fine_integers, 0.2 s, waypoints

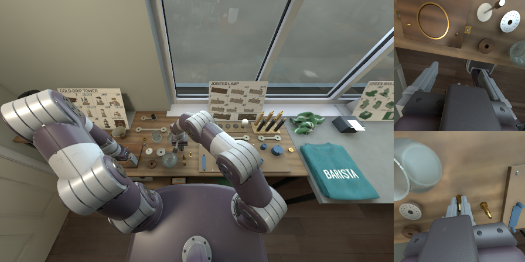R 433 103 39, 0 0 -100, 1 -100 0, 11. L 287 380 150, -1 0 -100, 0 -100 0, 94. Base. Head 0 54. Camera 16 3 816, 58 0 -81, 0 -100 0
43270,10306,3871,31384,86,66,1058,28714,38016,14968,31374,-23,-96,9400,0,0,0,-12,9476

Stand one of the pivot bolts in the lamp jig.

43338,9126,7128,31365,-121,36,0,28688,38005,14982,31385,-23,-88,9400,-1,2,0,-15,9471
